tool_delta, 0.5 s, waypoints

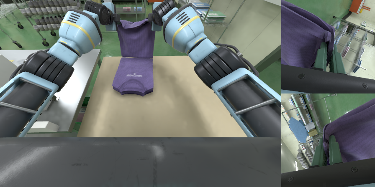R 72 220 681, -12 43 90, -2 90 -43, 7. L -132 222 689, 24 42 88, 1 -90 43, 8. Base. Head 0 55. Camera 1348, 0 82 57, 100 0 0

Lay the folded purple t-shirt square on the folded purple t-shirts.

R500513498499500500498 L500487498501500500498 B500500500
